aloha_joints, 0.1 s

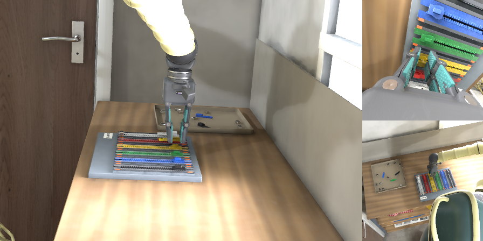R joints 56 77 93 116 69 67 -14, 541 -449 65, 1 0 -100, -84 55 -1, 21. Torso joints 831. Base. Camera -391 -1676 509, 59 77 -26, 80 -60 6
[0.980, 1.350, 1.627, 2.029, 1.197, 1.165, -0.240, 0.19, 0.831, 0.000, 0.000, 0.000]

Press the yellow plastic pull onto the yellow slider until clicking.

[0.980, 1.349, 1.626, 2.029, 1.197, 1.166, -0.238, 0.00, 0.831, 0.000, 0.000, -0.001]
